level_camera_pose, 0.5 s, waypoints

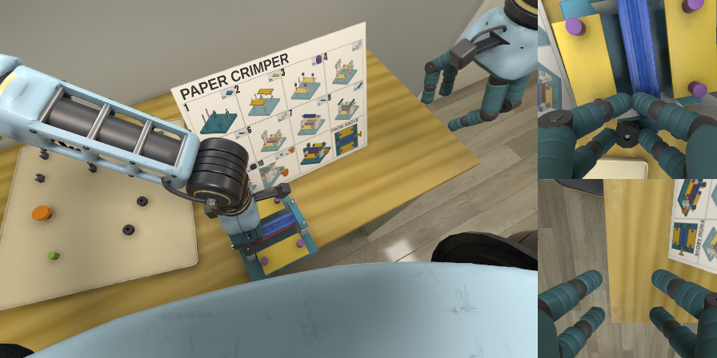R 273 298 275, 0 100 0, -45 0 89, 40, tips 19 -28 131, 19 28 131, -19 28 131, -19 -28 132. L -45 505 156, 8 100 2, 25 0 -97, 0, tips 19 10 128, 19 -4 126, -19 -17 131, -19 17 130. Base. Head -13 63. Camera 603, 0 89 45, 100 0 0
R568574319500600500455500589040t500500500i500500500m500500500r500500500 L489626289508600502525500403000t500500500i500500500m500500500r500500500 B500500500 E500500

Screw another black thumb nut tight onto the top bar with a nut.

L489626288508600499496500400000t500499500i500502499m500515494r500486494
